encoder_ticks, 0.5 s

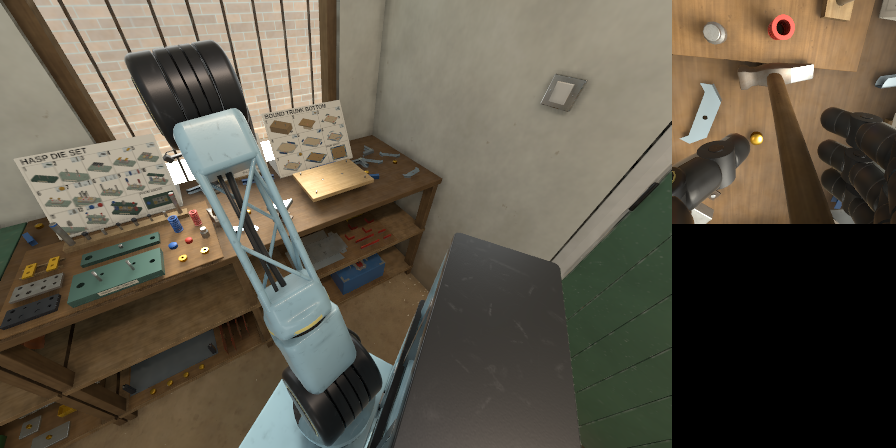R joints 20 30 -8 82 1 58 1, 753 -352 179, 13 -13 -98, 87 -46 17, 59, tips 0 -42 176, 30 39 178, 0 40 178, -30 47 178. Torso joints 313. Base. Head -61 42. Camera -20 130 691, 36 -65 -67, -88 -48 0
2275,2390,1953,2983,2057,2708,2062,59,0,-42,176,30,39,178,0,40,178,-30,47,178,313,0,0,2048,1351,2529

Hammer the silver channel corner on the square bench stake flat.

2272,2383,1953,2996,2053,2682,2059,52,0,-38,176,30,36,178,0,37,178,-30,44,178,313,0,0,2048,1351,2529
